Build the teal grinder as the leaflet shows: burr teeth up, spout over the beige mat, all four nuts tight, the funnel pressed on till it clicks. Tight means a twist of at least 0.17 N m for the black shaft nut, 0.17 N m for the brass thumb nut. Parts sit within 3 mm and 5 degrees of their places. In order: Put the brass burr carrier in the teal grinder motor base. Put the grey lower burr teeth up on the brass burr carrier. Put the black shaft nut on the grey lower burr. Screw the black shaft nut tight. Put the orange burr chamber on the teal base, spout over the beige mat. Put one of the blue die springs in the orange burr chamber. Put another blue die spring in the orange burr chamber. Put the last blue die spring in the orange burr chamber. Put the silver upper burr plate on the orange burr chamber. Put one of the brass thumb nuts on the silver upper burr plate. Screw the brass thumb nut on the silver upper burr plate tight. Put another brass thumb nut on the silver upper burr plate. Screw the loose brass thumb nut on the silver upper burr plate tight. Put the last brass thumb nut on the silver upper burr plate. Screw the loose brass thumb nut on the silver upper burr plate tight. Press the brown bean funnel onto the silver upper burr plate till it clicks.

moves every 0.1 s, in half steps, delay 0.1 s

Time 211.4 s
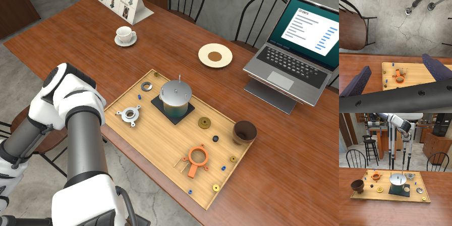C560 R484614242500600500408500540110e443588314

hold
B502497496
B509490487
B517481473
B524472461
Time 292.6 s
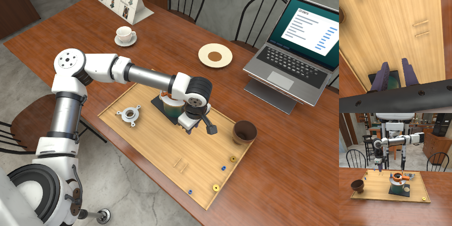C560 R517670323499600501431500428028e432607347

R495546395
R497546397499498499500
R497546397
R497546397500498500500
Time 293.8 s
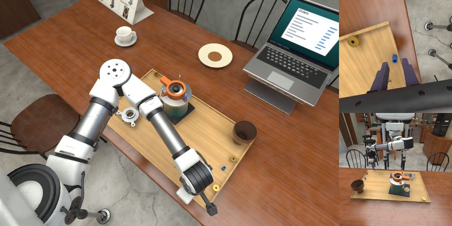C560 R516691277500600501432500427028e459613344

R500516503
R501532504
R501538501
R501532501
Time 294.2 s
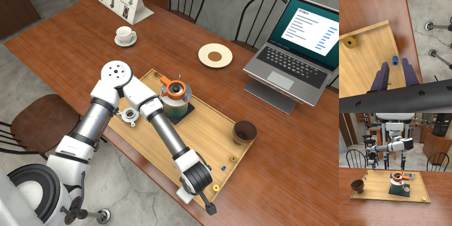C560 R516696278500600500432500427028e459616344

R500520500500498500500
hold
hold
R500500500500500500471
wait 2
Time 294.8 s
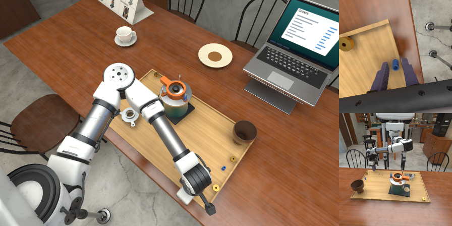C560 R516699278500600500433500426028e460618344

hold
hold
hold
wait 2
R500480503e490498504
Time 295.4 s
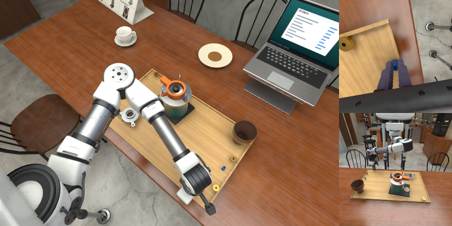C560 R516699278500600500433500426011e460618344

R500462511500498500500e480484505
R497450537500482500500e457474511
R494446565500462500500
R493442588500450500500
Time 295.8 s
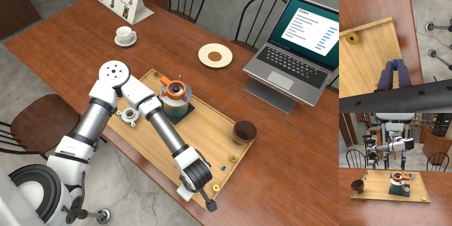C560 R516691283500600500439500421011e451613346

R493440593500446500500
R493440596500446500500
R492440598501446501500
R493440599501446501500
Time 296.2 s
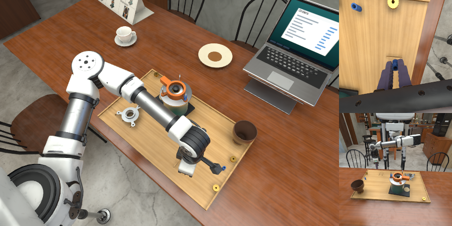C560 R514678302500600500474500404011e435606347

R493440596500446500500
R493440596500446500500
R492440598500446500500
R493440599501446501500
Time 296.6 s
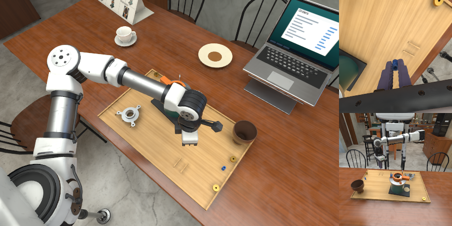C560 R512665322500600500513500401011e424600345

R493442599501446501500
R493446599500444500500
R493450602500442500500
R492458606500444500500
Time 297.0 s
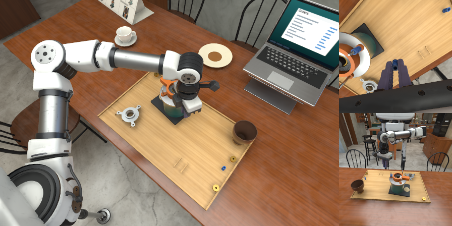C560 R511653343500600499551499414011e420595343

R492468609501446501500
R492478612501448501500
R493490610501446501500
R493500605501444499500
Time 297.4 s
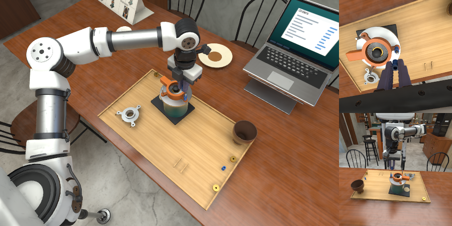C560 R509647366500600499580500440011e423593343

R493510593501448499500
R496518568503464500500
R498522541501482501500
R500516517
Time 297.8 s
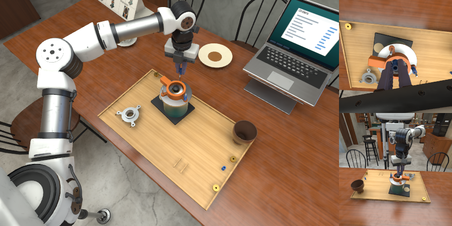C560 R507649383500600499595500468011e427596344

hold
R500502500
hold
hold
R499504501
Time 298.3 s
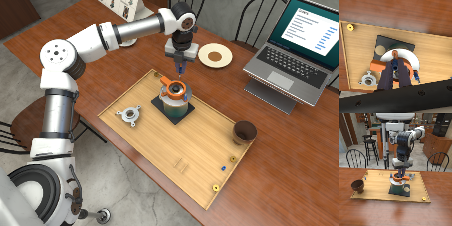C560 R507651385500600500595500469011e427596344

R496508501
R496510501
R497512500
R501512499
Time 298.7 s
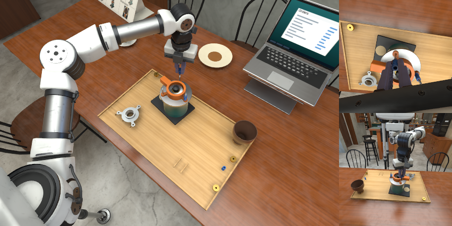C560 R506652385500600500595500469011e426597344

R501512499
R500512500
R500516500
R501516501
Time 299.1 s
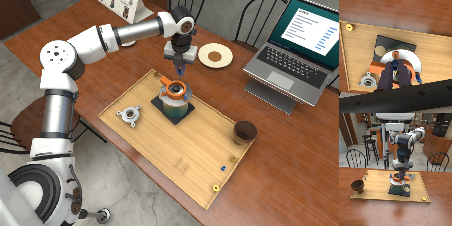C560 R506654385500600500595500469011e426598345

R501510501
R501510501
R501512501
R501514501
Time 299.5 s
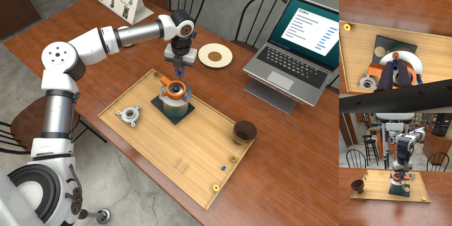C560 R506657385500600499595500469011e426599345

R501516501
R501502501
hold
hold
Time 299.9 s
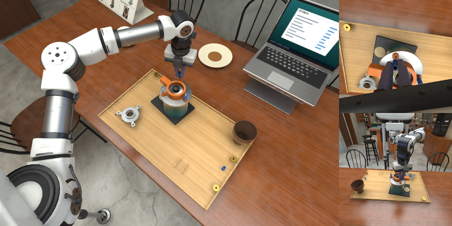C560 R506657385500600499595500469011e426599345

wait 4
R501500501
R501502501
R501506501
R501510501
R501514501
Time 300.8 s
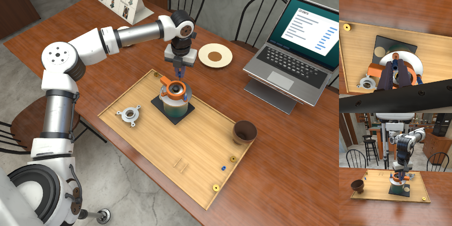C560 R506657385500600500595500469011e426599345

R501520501
R501502501
hold
hold
hold
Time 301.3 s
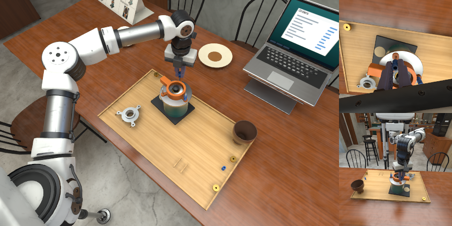C560 R506657385500600499595500469011e426599345

hold
hold
hold
hold
hold
hold
R501504501
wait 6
R503504500
hold
hold
hold
R501504501
R501506501
R501510501
R501514501
R501520501
R501524501
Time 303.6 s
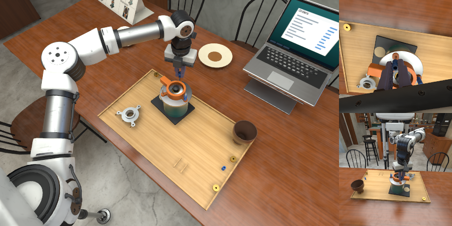C560 R506657385500600500595500469011e426599345

R501502501
hold
hold
hold
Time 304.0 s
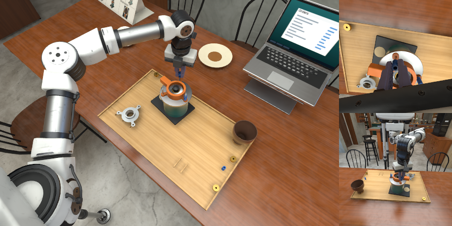C560 R506657385500600499595500469011e426599345

hold
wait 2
R501500501501500499500
R501502501
R503504503
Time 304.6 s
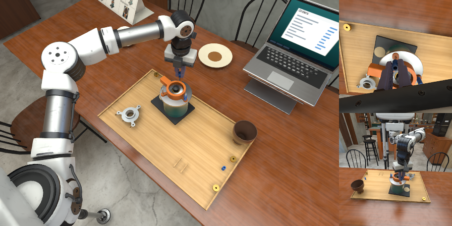C560 R506657385500600500595500469011e426599345

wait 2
R500504503
hold
R500504500
hold
R501504499
R503504500
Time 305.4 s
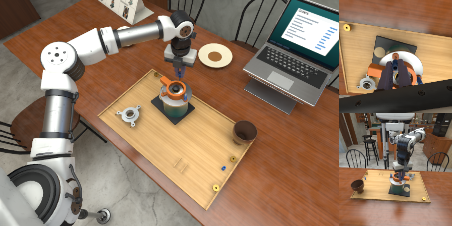C560 R506657385500600500595500469011e426599345

hold
R504504501
hold
R501504501
R501506501
R501510501
R501514501
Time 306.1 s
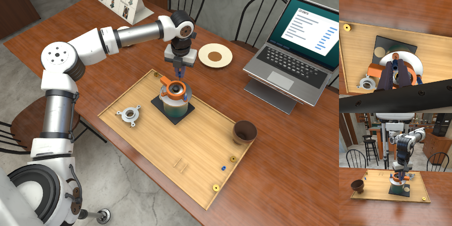C560 R507657385500600500595500469011e426599345

R501520501
R501502501
hold
hold
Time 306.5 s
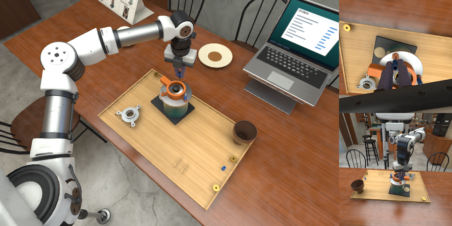C560 R507657385500600500595500469011e426599345

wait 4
R501504501
hold
R501506501
hold
hold
R500506500
hold
hold
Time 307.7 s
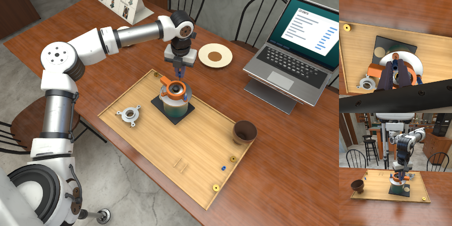C560 R506657385500600500595500469011e426599345

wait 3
R500504503
R501504501
R503506500
R501506499
hold
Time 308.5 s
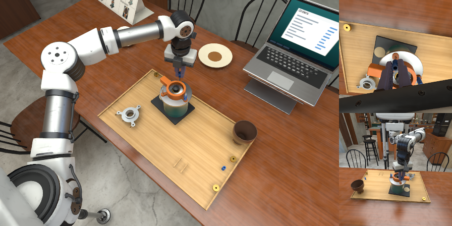C560 R507657385500600500595500469011e426599345

hold
R499504499
hold
R497506500
R499506501
R497506503
hold
R499504504
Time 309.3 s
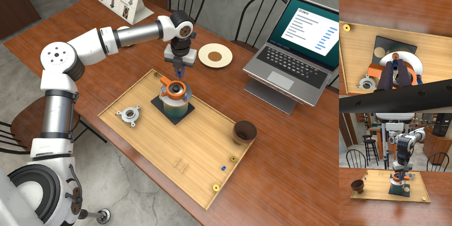C560 R506657385501600500595499469011e425599345

R500506506
R503506506
hold
hold
